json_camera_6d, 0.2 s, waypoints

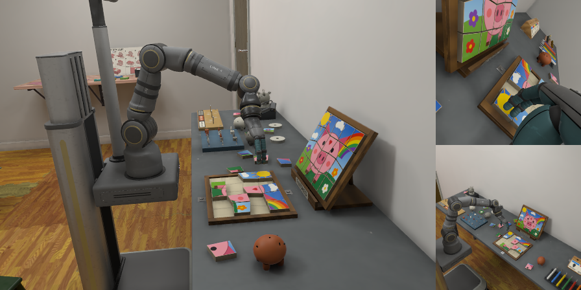R 124 32 1006, 6 94 33, 4 33 -94, 61, tips 13 3 104, 20 76 106, 6 76 105. Base. Camera 420, -5 -94 -33
{"arm": {"position": [0.124, 0.032, 1.006], "rotation": [0.997, -0.074, 0.017, 0.041, 0.332, -0.942], "gripper": 0.061, "thumb": [0.013, 0.003, 0.104], "index": [0.020, 0.076, 0.106], "middle": [0.006, 0.076, 0.105]}, "base": [0.000, 0.000, 0.000]}

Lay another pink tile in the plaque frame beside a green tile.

{"arm": {"position": [0.135, 0.014, 1.058], "rotation": [0.996, -0.083, 0.042, 0.067, 0.330, -0.942], "gripper": 0.061, "thumb": [0.013, 0.003, 0.104], "index": [0.020, 0.076, 0.106], "middle": [0.006, 0.076, 0.105]}, "base": [0.000, 0.000, 0.000]}
